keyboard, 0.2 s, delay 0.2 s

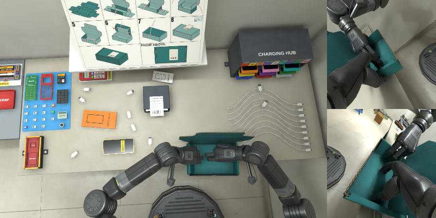R 250 1147 32, -1 100 1, -100 -1 3, 78, tips 15 0 125, 24 93 125, 6 93 125, -10 40 66, -21 39 59. L 115 1128 21, 2 100 -1, -100 2 0, 21, tips 15 -32 123, 23 -68 124, 6 -69 123, -10 -41 59, -22 -41 54. Base. Camera 1984, 0 98 22, 100 0 0

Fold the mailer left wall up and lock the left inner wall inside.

R> z4 L> x18 thumb -2 8 4 index 1 -3 0 middle 0 -2 1 ring 0 -1 -1 little 0 -1 -1
